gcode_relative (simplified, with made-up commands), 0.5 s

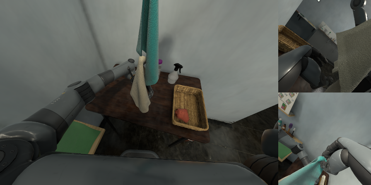R 436 -11 1398, 3 14 -99, 19 97 14, 0, tips 17 42 122, 24 57 124, 6 57 124, -13 53 121. L 439 -8 911, -99 0 -13, 0 100 -2, 41, tips 17 -18 123, 26 -75 124, 6 -76 124, -15 -76 121. Base. Head 3 53. Camera 125 4 1357, 60 3 -80, 5 -100 0

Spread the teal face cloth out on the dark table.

T2 G91 G1 X-23.9 Y1.3 Z21.9 A0.0 B3.0 C3.6 S38.0
T2 M100 (thumb) 0.1 2.9 0.0
T2 M100 (middle) 0.0 1.0 0.0
T2 M100 (ring) 0.1 1.0 0.0
